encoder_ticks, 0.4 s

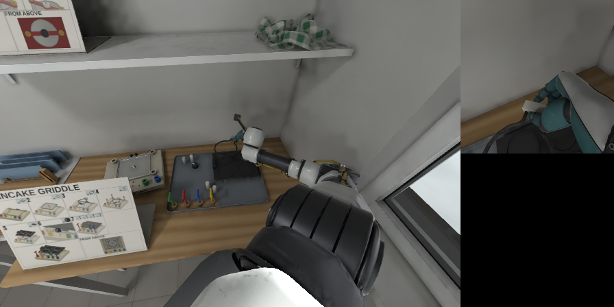R joints -14 57 96 10 -46 123, 460 -576 989, 65 16 -74, 17 -98 -6, 5, tips 15 33 125, 15 61 125, 7 45 63, -10 42 56, -22 41 51. Torso joints 452. Base. Head -49 46. Camera 44 -67 1556, 46 -52 -72, -75 -66 0
1891,2694,3137,2161,1520,3452,5,15,33,125,15,61,125,7,45,63,-10,42,56,-22,41,51,452,0,0,2048,1494,2570

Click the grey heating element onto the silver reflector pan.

1894,2699,3130,2176,1533,3436,0,23,66,110,21,31,111,7,45,63,-11,42,56,-21,41,51,452,0,0,2048,1494,2570
